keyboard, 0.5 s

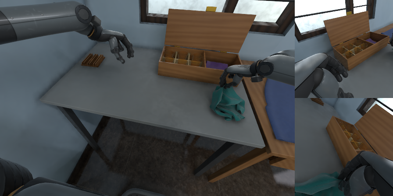R 370 425 452, -2 100 4, -44 -4 90, 0, tips 17 42 121, 24 58 125, 6 55 123, -14 43 56. L -91 306 504, 41 88 -25, -51 0 -86, 36, tips 17 -21 123, 26 -73 125, 6 -73 125, -13 -41 66. Base. Head 12 49. Camera 509, 0 75 66, 100 0 0

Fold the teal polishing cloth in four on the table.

R> a7 r67 s20 i3 e3 j1
